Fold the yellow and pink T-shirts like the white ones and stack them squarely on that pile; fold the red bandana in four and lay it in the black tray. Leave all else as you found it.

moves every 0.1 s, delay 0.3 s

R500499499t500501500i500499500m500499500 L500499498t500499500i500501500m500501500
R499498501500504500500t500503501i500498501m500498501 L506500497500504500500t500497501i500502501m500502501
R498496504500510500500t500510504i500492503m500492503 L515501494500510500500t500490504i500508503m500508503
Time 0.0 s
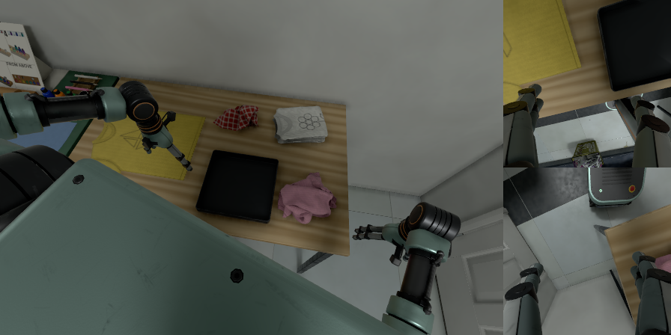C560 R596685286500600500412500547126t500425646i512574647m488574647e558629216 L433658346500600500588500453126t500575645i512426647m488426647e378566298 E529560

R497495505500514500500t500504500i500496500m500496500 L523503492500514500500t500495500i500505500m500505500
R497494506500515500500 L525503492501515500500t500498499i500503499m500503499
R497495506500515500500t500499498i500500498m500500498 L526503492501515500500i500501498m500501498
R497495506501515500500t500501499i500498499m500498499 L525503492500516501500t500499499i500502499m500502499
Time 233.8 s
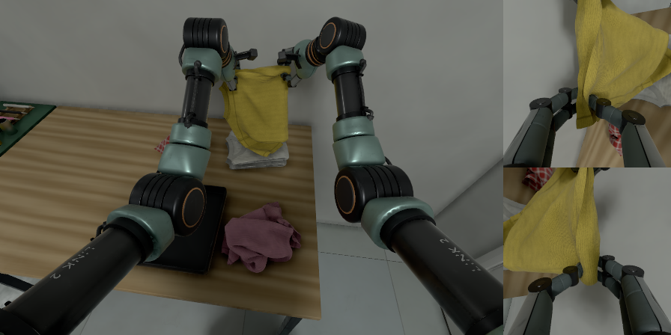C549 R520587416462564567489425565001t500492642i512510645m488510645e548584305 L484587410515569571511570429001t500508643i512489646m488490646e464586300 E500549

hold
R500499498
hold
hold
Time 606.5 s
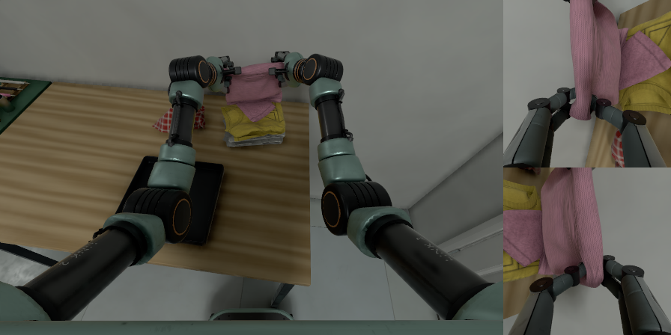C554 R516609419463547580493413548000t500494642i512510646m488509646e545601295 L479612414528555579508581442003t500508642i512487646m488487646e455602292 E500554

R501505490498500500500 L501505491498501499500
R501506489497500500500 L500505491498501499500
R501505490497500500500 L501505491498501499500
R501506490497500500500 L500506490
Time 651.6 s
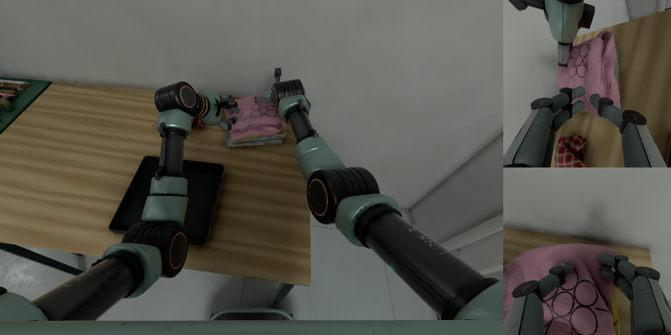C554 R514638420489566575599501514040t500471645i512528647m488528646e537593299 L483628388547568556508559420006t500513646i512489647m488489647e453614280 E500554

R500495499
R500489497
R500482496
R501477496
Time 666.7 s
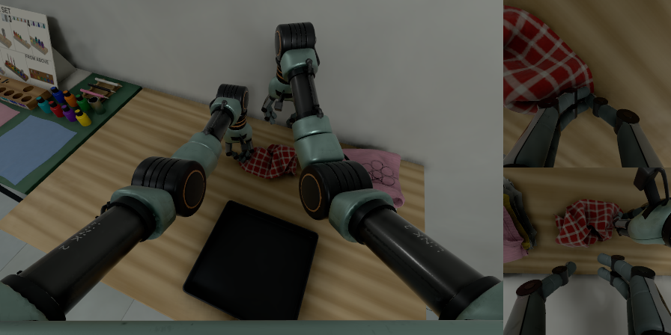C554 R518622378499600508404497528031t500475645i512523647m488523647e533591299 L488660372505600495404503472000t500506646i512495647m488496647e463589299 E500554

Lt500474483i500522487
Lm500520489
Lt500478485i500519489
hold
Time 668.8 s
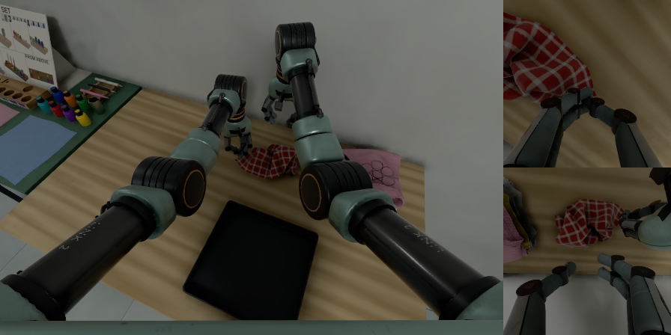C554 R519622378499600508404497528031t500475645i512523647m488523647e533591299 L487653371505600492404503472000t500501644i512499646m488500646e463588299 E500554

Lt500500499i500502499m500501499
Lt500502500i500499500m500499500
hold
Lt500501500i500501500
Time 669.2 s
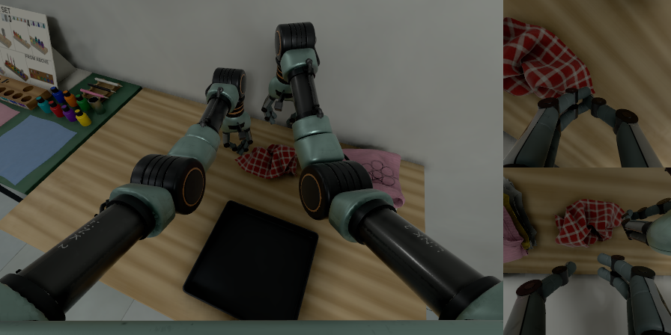C554 R519622378499600508404497528031t500475645i512523647m488523647e533591299 L487650371506599491404503472000t500502644i512497646m488498646e463588300 E500554

Li500501500
L501499498500498500500t500503501i500498500m500496501
L503499498500496499500t500507501i500495500m500493501
L504500498499495499500t500515502i500487501m500485502
L503501497499496499500t500509501i500493501m500492501
L502502498500496499500t500511501i500489501m500489501
L502503498501496499500t500505500i500495500m500495500
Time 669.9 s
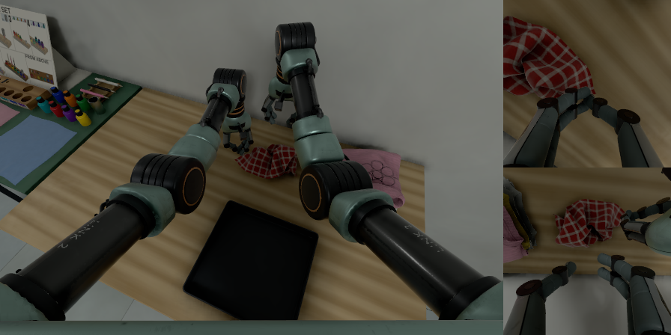C554 R519622378499600508404497528031t500475645i512523647m488523647e533591299 L487650371506599490405503470000t500503644i512496646m488497645e463587300 E500554

L502503498t500506500i500493500m500494500
L502504497500498499500
L501504497
L500504498501499500500
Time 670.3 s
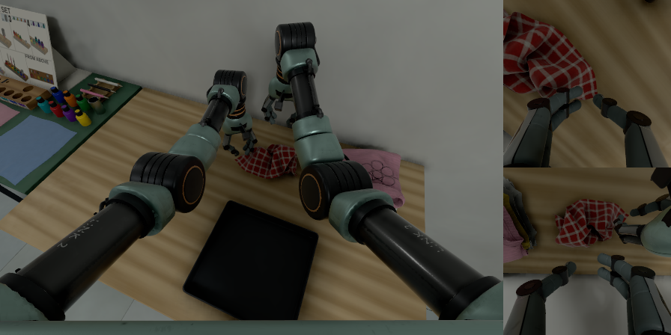C554 R519622378499600508404497528031t500475645i512523647m488523647e533591299 L489651371508599490407504463018t500518645i512484647m488483647e463587300 E500554

L500505498t500499501m500500499
L500507498501500500500t500499500
L500509498501500500500
L500509498i500501500
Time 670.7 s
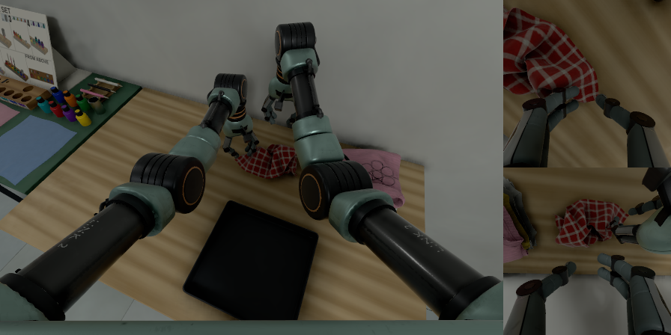C554 R519622378499600508404497528031t500475645i512523647m488523647e533591299 L489654371509599491408505462024t500521645i512480647m488480647e463587300 E500554

L500510497502500500500
L499510498
L500506497
hold
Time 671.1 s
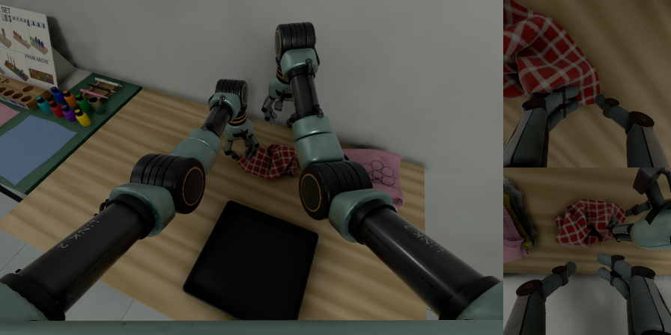C554 R519622378499600508404497528031t500475645i512523647m488523647e533591299 L490658371509599492408505462023t500520645i512480647m488480646e463587300 E500554

hold
Lt500499501i500501500m500502501
Lt500496499i500504499m500502500
Lt500491497i500508497m500506498
Lt500489496i500509497m500508497
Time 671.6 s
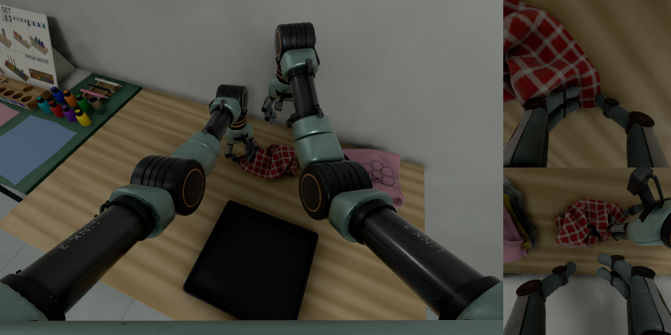C554 R519622378499600508404497528031t500475645i512523647m488523647e533591299 L490660371509599494408506462022t500520645i512481647m488480646e463588299 E500554

Lt500495499i500505499m500505499
Lt500498500i500503500m500503500
hold
L499499498
Lt500501501i500500501
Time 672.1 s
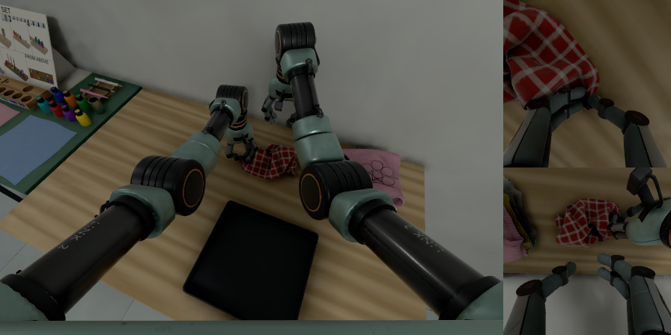C554 R519622378499600508404497528031t500475645i512523647m488523647e533590299 L490661371509599493408506462005t500511643i512490645m488487645e463588299 E500554

Lt500498500i500502500m500502500
Lt500496499i500503499m500503499
Lt500491497i500507498m500507498
Li500507498m500507498
Lt500491496i500508497m500508497
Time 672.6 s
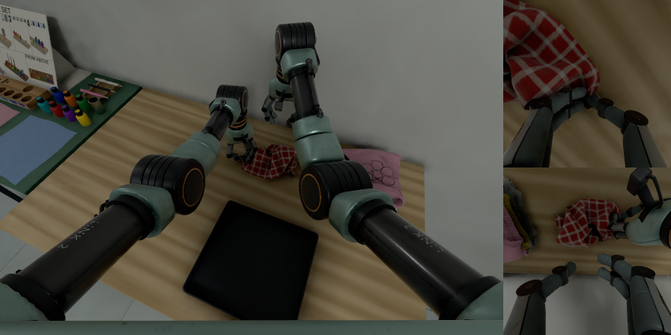C554 R519622378499600508404497528031t500475645i512523647m488523647e533591299 L490661371509599493408506462004t500511643i512490645m488488645e463588300 E500554

Lt500494498i500506498m500506498
Lt500493497i500507498m500507498
Li500506498
L500500497t500486493i500512495m500512495
Lt500483490i500514493m500515493
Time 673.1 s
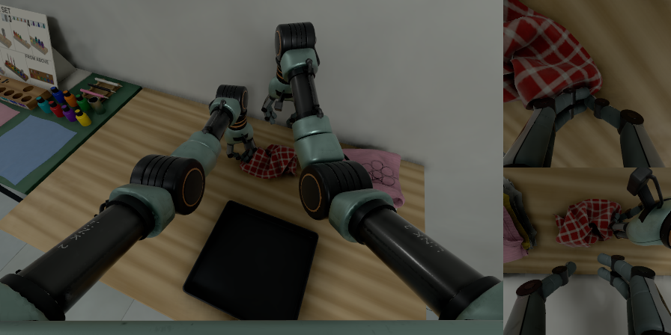C554 R519622378499600508404497528031t500475645i512523647m488523647e533591299 L490661372509599493408506462000t500504642i512497644m488493644e463588300 E500554

Lt500482490m500516493
Lt500482489i500514492
hold
Li500514493m500515492
Lt500487492m500509495
hold
Li500514493
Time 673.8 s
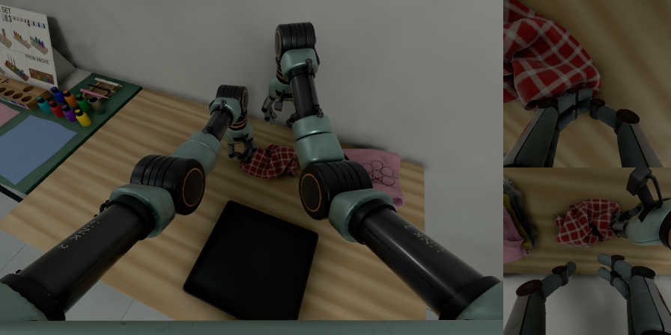C554 R519622378499600508404497528031t500475645i512523647m488523647e533591299 L490661372509599494408506462000t500499640i512499643m488498643e463588300 E500554

Lm500509496
hold
L499496498m500509495
L498491498t500486492i500514493m500509495
L498488497499500500500t500486491
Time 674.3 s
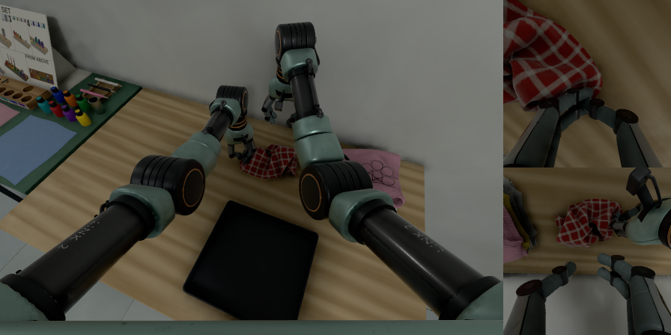C554 R519622378499600508404497528031t500475645i512523647m488523647e533591299 L490661371509599493408506462000t500498640i512500643m488502642e463588299 E500554

L499487497m500510495
L499487498499500500500t500485491i500515492
L499487498
L498486499499500499500t500485490m500510494
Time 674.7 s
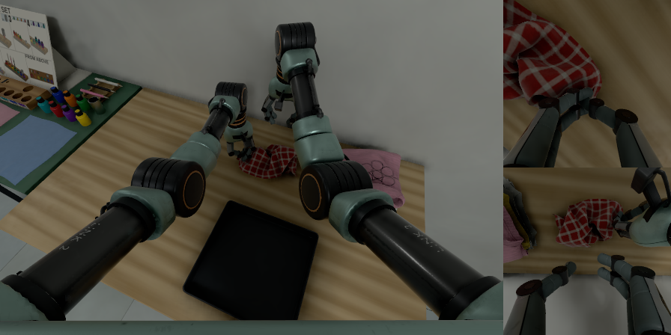C554 R519622378499600508404497528031t500475645i512523647m488523647e533591299 L489658371509599493408506462000t500498640i512500644m488502642e463589299 E500554

L498487498t500485490i500516492m500511494
L499490498499500500500
L500494497
Lt500488493i500513494m500508496
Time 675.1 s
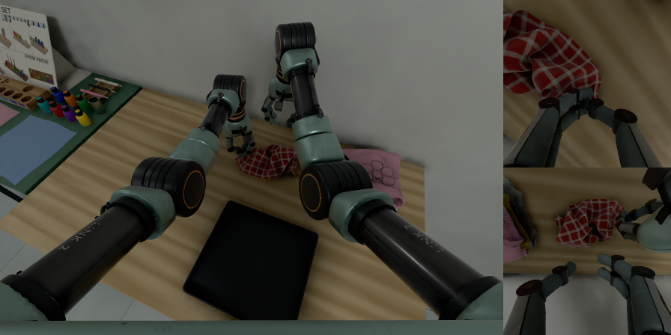C554 R519622378499600508404497528031t500475645i512523647m488523647e533591299 L489653371510599491408506462000t500497641i512500644m488502643e463589299 E500554

Lt500494496i500507496m500503498
Lt500500499i500502499m500498501
Lt500506502i500497501m500493503
Lt500506502
Lt500508503i500496502m500492503
L499498497t500510503i500494502m500491503
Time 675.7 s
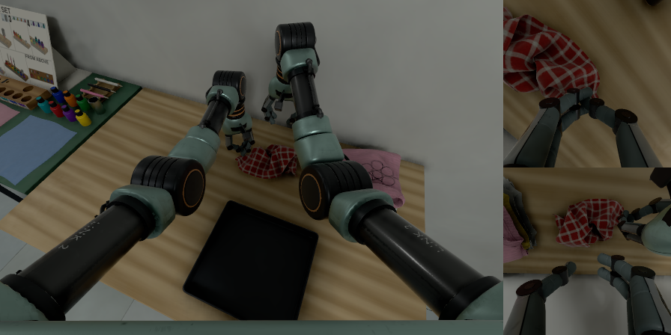C554 R519622378499600508404497528031t500475645i512523647m488523647e533591299 L489651371510599491408505462000t500499641i512499645m488501643e463588299 E500554

L499498496499500500500t500520503i500484502m500481503
Lt500514504i500491502m500487504
L499498497499500499500t500519503i500486501m500480504
L499498496t500507501i500494500m500492501
L499498496t500512501i500488500m500488500
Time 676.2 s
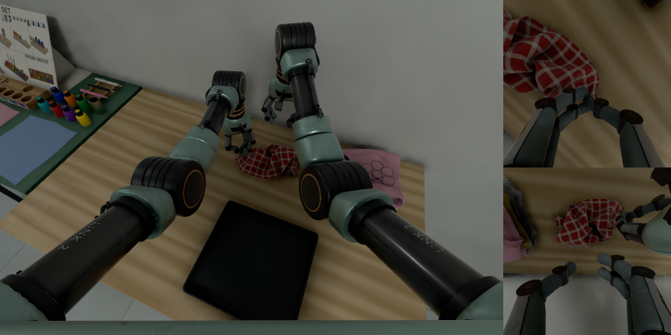C554 R519622378499600508404497528031t500475645i512523647m488523647e533591299 L489651371510599490408505462001t500509643i512490647m488493645e463588299 E500554

Lt500510501i500489500m500490500
L500498497499500500500i500492500
Lt500503500
Lm500499499
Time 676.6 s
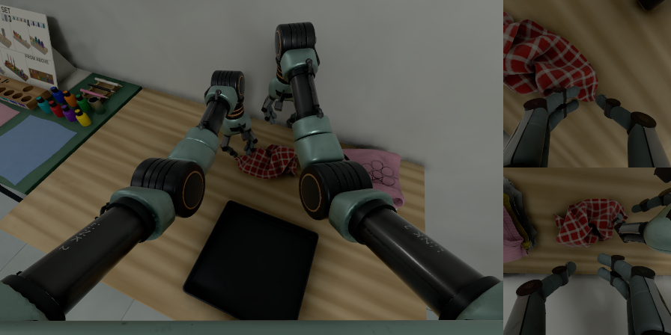C554 R519622378499600508404497528031t500475645i512523647m488523647e533591299 L489651370511599489408506461028t500523645i512479647m488478647e463589299 E500554

L499499498
Lt500499500
L499503498501500500500i500501499m500501499
L499507498m500501500
L500510498501500500500
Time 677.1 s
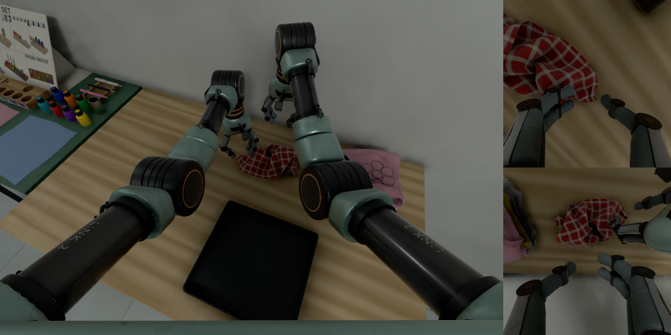C554 R519622378499600508404497528031t500475645i512523647m488523647e533591299 L489651370511599488408505461038t500528645i512473647m488473647e462589299 E500554

L500510498
L500510498501500501500
L499510498502500501500
L500510497
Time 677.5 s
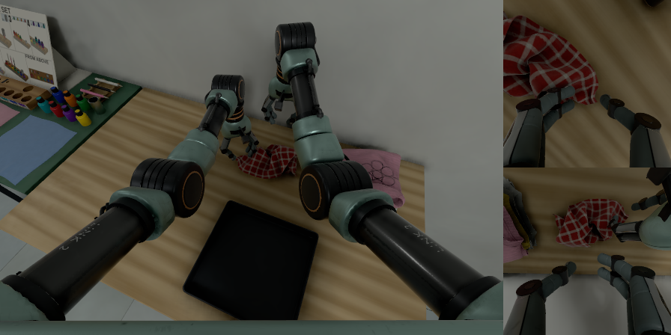C554 R519622378499600508404497528031t500475645i512523647m488523647e533591299 L489654370511599489408506461036t500527645i512474646m488474647e462589299 E500554

L500510497
L500506498501500500500
hold
hold
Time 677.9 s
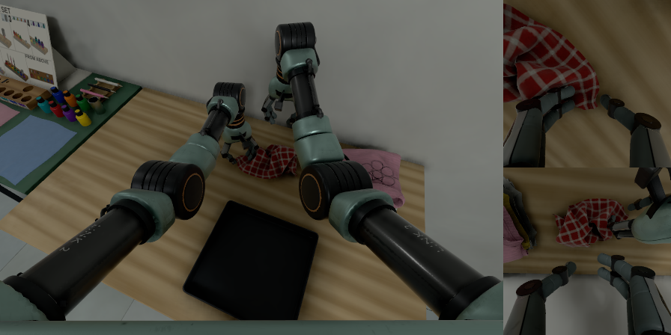C554 R519622378499600508404497528031t500475645i512523647m488523647e533591299 L489659370510599490408505462036t500527645i512474646m488474647e462590298 E500554

hold
Lt500500501
Lt500498501i500502500m500502500
Lt500497500m500503500
Lt500491497i500507498m500508498
Lt500484495i500512497m500513497
Lt500483494i500514496m500514496
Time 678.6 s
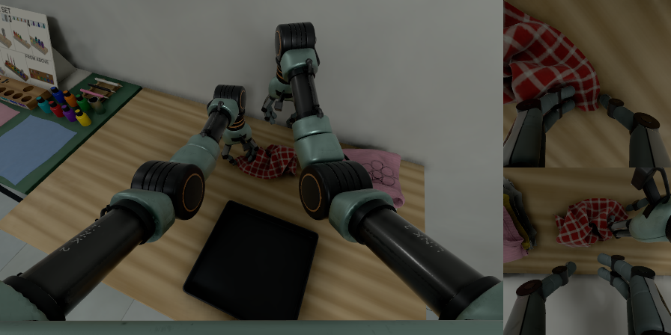C554 R519622378499600508404497528031t500475645i512523647m488523647e533591299 L489660370509599491408505462036t500527646i512475646m488474647e462590298 E500554

L499499498t500492498i500508499m500508499
Lt500501502i500501501m500501501
Lt500505503i500497502m500497502
Lt500507503i500495502m500494502
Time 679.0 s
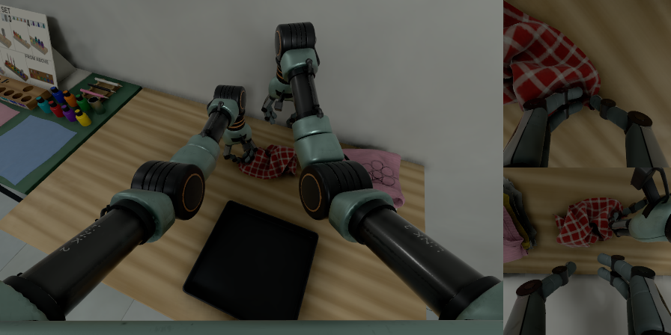C554 R519622378499600508404497528031t500475645i512523647m488523647e533591299 L489660370510599491408505462006t500511641i512487643m488488644e462590298 E500554

Lt500508503i500493502m500493502
Lt500507502m500494501
Lm500495501
Lt500501501i500500501m500498501
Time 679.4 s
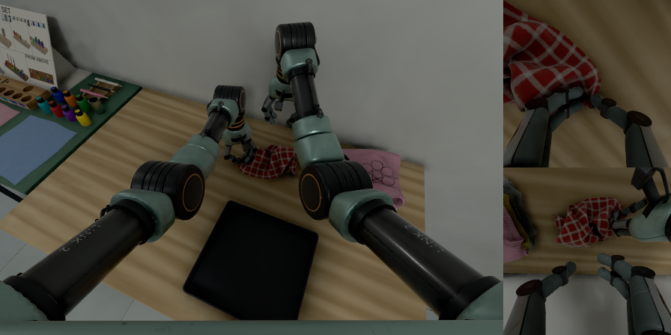C554 R519622378499600508404497528031t500475645i512523647m488523647e533591299 L489661370510599491408505462014t500516644i512485645m488485645e462590298 E500554

Lt500497500i500502500m500502500
Lt500493498i500506498m500506498
Lt500491497i500506498m500508498
Lt500496499i500503499m500504499
Lt500497500i500503500m500503500
hold
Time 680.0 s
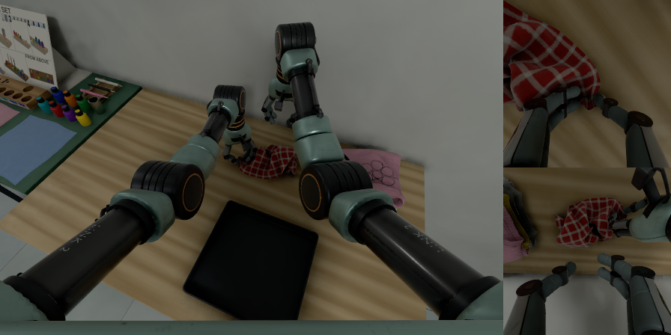C554 R519622378499600508404497528031t500475645i512523647m488523647e533591299 L488660370509599491408505461017t500517645i512483646m488483646e462590298 E500554

Lt500496499i500504499m500504499
Lt500494498i500505499m500505499
Lt500496499i500503499
Lt500500501i500501500m500501500
Li500499501m500500501
Lt500503501m500499501
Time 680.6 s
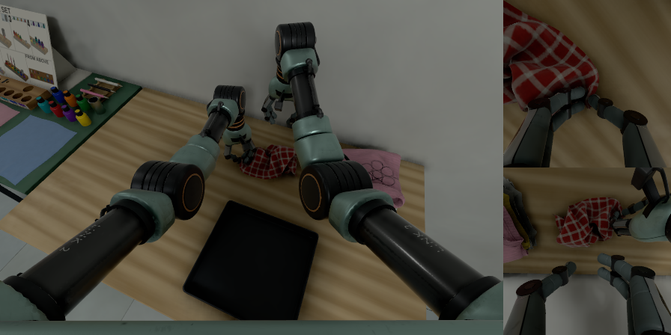C554 R519622378499600508404497528031t500475645i512523647m488523647e533591299 L488661370510599491408505462002t500509643i512490645m488490645e462590298 E500554

Lt500502501i500499501
hold
L500499498t500499500i500501500m500501500
Lt500495498i500504499m500503499
Lt500490495i500508497m500507497
Lt500486494i500511496m500510496
Lt500481490i500515493m500516493
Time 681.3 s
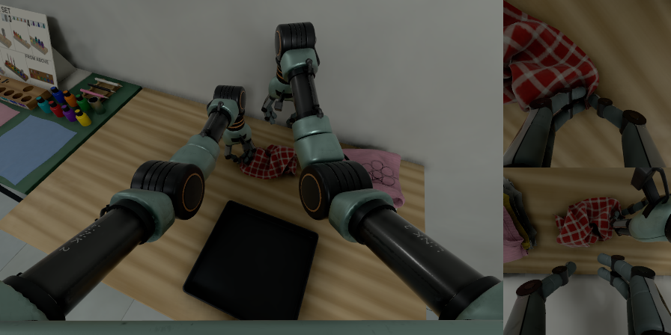C554 R519622378499600508404497528031t500475645i512523647m488523647e533591299 L489661370510599491408505462002t500510644i512490645m488491645e462590298 E500554

Lt500481489i500515492
Li500516492m500517492
Lt500481489
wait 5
L499494498
L498488498499500499500
L499484498
